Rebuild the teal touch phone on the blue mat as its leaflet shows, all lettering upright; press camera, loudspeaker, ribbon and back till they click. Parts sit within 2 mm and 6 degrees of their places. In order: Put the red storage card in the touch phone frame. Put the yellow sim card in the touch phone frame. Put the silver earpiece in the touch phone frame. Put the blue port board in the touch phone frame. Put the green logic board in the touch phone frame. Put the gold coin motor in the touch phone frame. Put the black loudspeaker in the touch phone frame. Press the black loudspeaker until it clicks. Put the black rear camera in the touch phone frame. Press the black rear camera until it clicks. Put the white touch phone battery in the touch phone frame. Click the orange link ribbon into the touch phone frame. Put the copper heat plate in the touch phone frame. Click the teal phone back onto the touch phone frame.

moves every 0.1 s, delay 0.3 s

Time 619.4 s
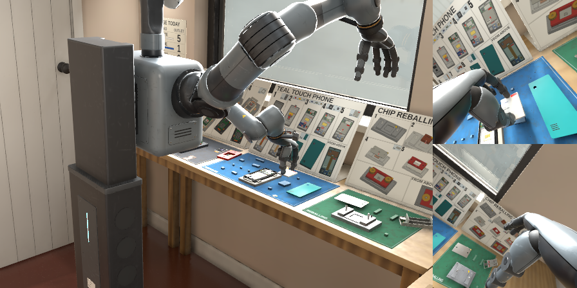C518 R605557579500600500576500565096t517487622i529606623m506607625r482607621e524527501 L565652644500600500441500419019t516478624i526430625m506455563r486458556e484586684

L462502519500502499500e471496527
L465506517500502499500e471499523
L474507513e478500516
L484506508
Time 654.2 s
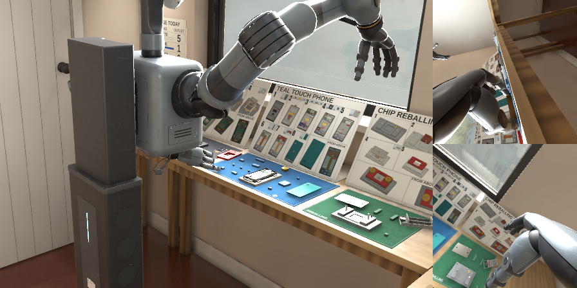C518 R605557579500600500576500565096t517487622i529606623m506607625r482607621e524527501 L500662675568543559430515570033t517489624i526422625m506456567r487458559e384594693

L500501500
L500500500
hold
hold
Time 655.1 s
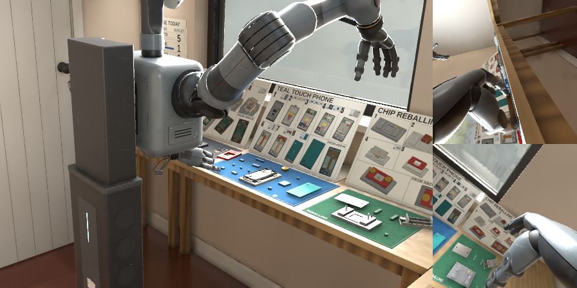C518 R605557579500600500576500565096t517487622i529606623m506607625r482607621e524527501 L500662675568543559430515570033t516488624i526422625m506456567r487458559e384594692

L498501499504500495500
L499501499504500495500
L499501499
hold
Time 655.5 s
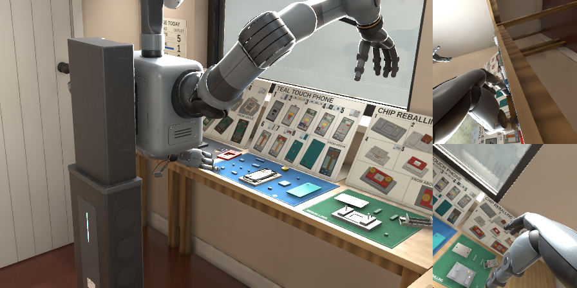C518 R605557579500600500576500565096t517487622i529606623m506607625r482607621e524527501 L500662675570537561431515571033t516488624i526422625m506456567r487458559e384595692

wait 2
L500501500
L499501499
L499501499
L499501499
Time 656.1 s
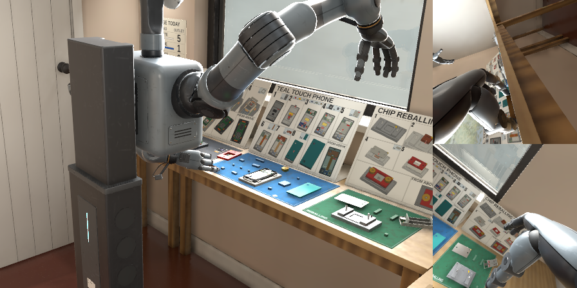C518 R605557579500600500576500565096t517487622i529606623m506607625r482607621e524527501 L499662674571533562431516571033t516489624i526422625m506456567r487458559e384596692

L499501499
L499500499
L499500499
hold
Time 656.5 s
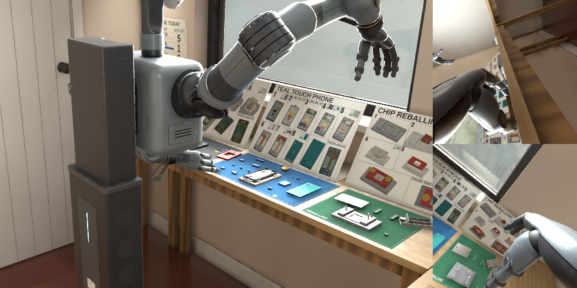C518 R605557579500600500576500565096t517487622i529606623m506607625r482607621e524527501 L499663674571533562431516571033t516488624i526422625m506456567r487458559e384596691

hold
Lt502496500i500504500m500500501r500501501
Lt501499500i500499500m500500504r500501503
Lt501503500i500495500m500500506r500501506
Lt501504500i501493500m500500506r500500506
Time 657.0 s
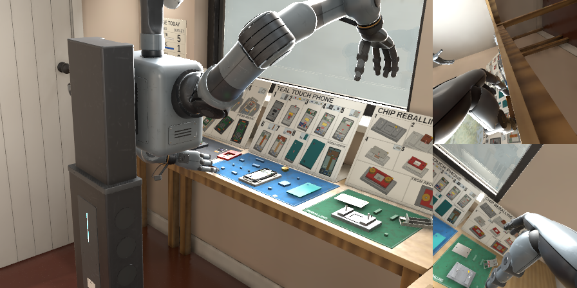C518 R605557579500600500576500565096t517487622i529606623m506607625r482607621e524527501 L499663674571533562431516571033t516488624i526422625m506456567r487458559e384596691

Lt501505500m500500505r500501504
hold
Lt501503500m500500501
Lt502503500
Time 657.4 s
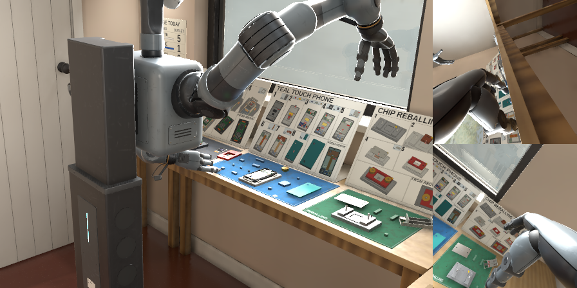C518 R605557579500600500576500565096t517487622i529606623m506607625r482607621e524527501 L499663674571533562431516571038t516490624i527417625m506456573r487459565e384596691

hold
L499500500
L498500499
L497500498
L497500498t502501500
L497500497t502500500
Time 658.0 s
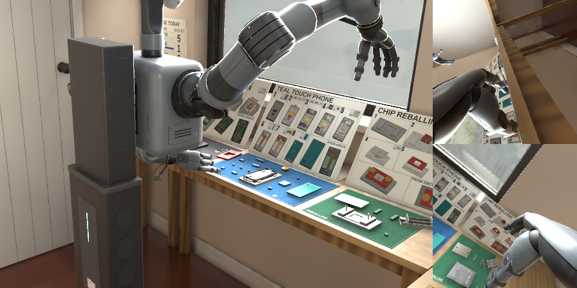C518 R605557579500600500576500565096t517487622i529606623m506607625r482607621e524527501 L499663674571533562431516571041t516493624i527415625m506456575r487460566e384596691

L496500496
L496500496
L496500497t502499500
L497500498
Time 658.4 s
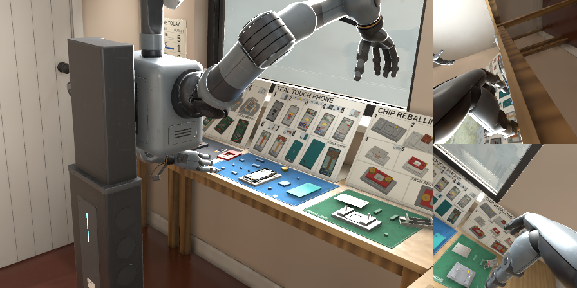C518 R605557579500600500576500565096t517487622i529606623m506607625r482607621e524527501 L498662673571533562431515571042t516494624i527415625m506456575r487460566e383596691

L498500499
L499500499
hold
hold
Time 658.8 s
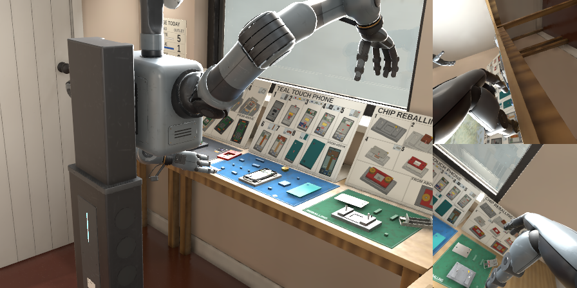C518 R605557579500600500576500565096t517487622i529606623m506607625r482607621e524527501 L496662671571533562431516571041t518493624i527415625m506456575r487460566e383595691

Lt500499500
L500498500
L500495500
L500493501499500502500t499500500
L501493502495500506500
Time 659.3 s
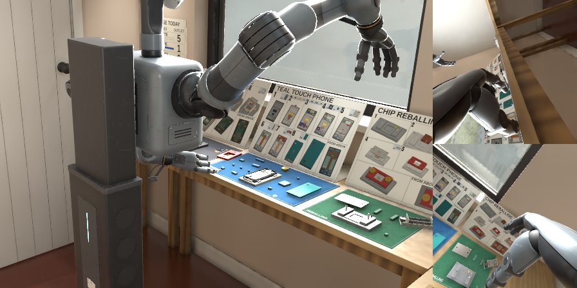C518 R605557579500600500576500565096t517487622i529606623m506607625r482607621e524527501 L496662671571533562431516571041t518493624i527415625m506456575r487460566e382595690

L503491504490499511500
L505488506486499517500
L506487506483500521500
L507488506483501520500e512471516
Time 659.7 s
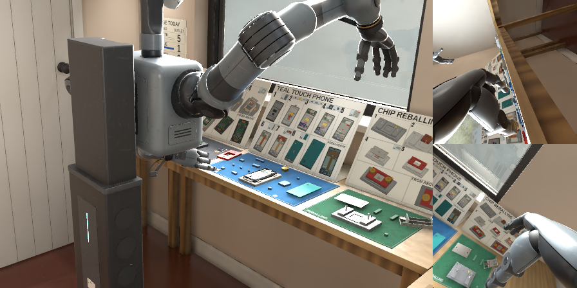C518 R605557579500600500576500565096t517487622i529606623m506607625r482607621e524527501 L496660671569541560430515570040t517492624i527415625m506456575r487460566e382592691

L507491506484501518500e522469520
L507494507485500517500
L507496507486499516500
Re500500500 L506497507487499516500e525474514
